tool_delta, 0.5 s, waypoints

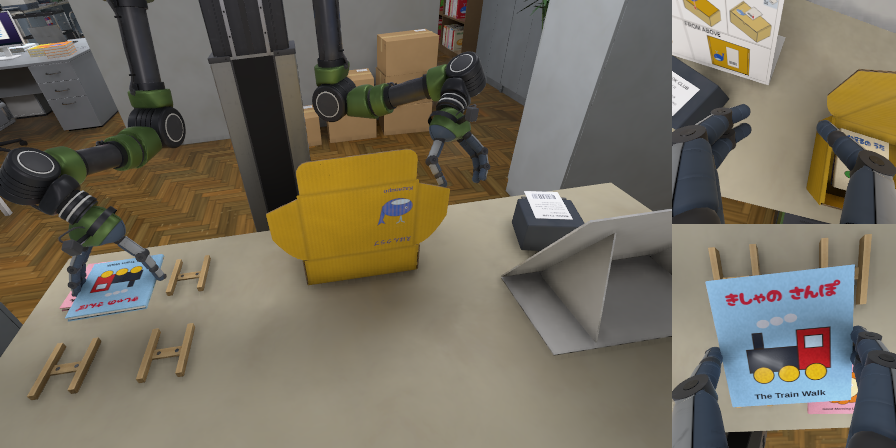R -466 480 493, 3 98 -21, -99 -1 -15, 126, tips 0 -77 144, 12 77 145, -12 77 144. L 236 413 677, 14 76 -63, -95 -8 -31, 73, tips 0 46 146, 12 -45 146, -12 -44 147. Base. Camera 595, -5 61 79, 100 8 0

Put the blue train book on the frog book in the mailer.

R419394474501500501497t500518506i500485505m500486505 L500500500500500500499t500499500i500500500m500500500 B500500500
